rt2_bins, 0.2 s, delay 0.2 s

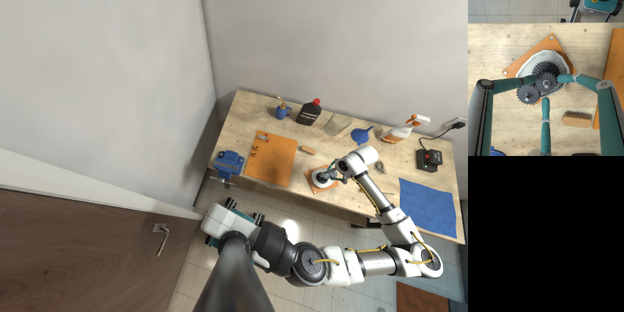R 503 -321 116, 0 2 -100, 35 94 2, 44, tips 0 -26 199, 25 15 199, -26 15 200. Base. Camera 26 15 1095, 32 17 -93, 46 -89 -1

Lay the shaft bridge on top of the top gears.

0 128 128 128 128 128 128 175 128 128 128 127 128 128 128 128 128 128 128 128
